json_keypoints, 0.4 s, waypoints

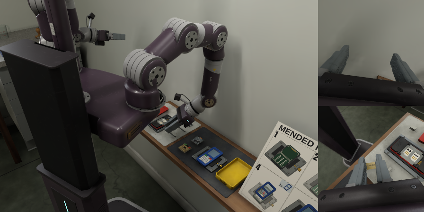R 279 -151 67, -39 61 -68, 84 55 1, 24. L 461 255 350, 90 -32 -29, -25 -93 26, 94. Base. Camera -519 -596 821, 70 43 -57, 52 -85 0
{"right": {"points": [326.8, -224.7, 149.5, 261.2, -163.2, 67.2, 297.7, -139.2, 67.6]}, "left": {"points": [353.2, 294.2, 385.4, 446.7, 202.1, 364.8, 475.5, 308.5, 335.6]}, "base": [0.0, 0.0, 0.000]}

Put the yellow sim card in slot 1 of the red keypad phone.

{"right": {"points": [348.6, -173.8, 152.9, 266.9, -147.7, 67.2, 283.3, -117.7, 67.6]}, "left": {"points": [353.6, 295.1, 385.7, 446.0, 201.9, 365.1, 476.0, 307.9, 335.9]}, "base": [0.0, -0.5, 0.000]}
